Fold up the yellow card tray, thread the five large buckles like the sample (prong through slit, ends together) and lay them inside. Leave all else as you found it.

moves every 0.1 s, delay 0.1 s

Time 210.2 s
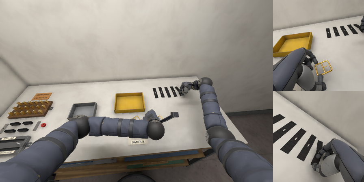C546 R585650385489599499490500599006t515532624i515564626m506543574r490540566l478539560e581608285 L527643324539591517540500408021t517478607i517430608m506455566r490458559l478459554e438603296 E500546

R501501496
R500497500i500497499
R499491504
R498484509i499500500
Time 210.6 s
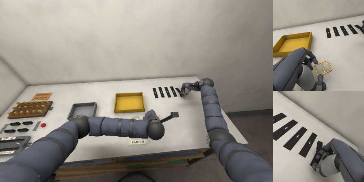C546 R585650383489599497490501599004t515532624i516560625m506543574r490540566l478539560e581609283 L527643324539591517540500408021t517478607i517430608m506455566r490458559l478459554e438603295 E500546

R498478513i500501500
R498476514
R498476512
R499485507
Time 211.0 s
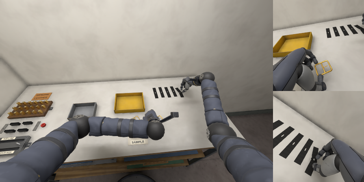C546 R585641388489599497489502599005t515532624i516560625m506543574r490540566l478539560e581604289 L527643324539591517540500408021t517478607i517430608m506455566r490458559l478459554e438603295 E500546

R500494502
hold
hold
R499508502500493500500t500495500i499506500
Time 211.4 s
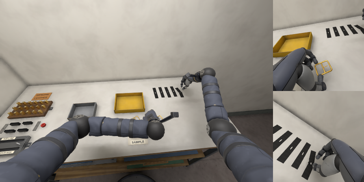C546 R584637390489599497489502599005t515532624i516560625m506543574r490540566l478539560e581602291 L527643324539591517540500408021t517478607i517430608m506455566r490458559l478459554e438603295 E500546

R498516504500488500500t500491500i499509500
R498518503500491500500
R499516502
R500515500
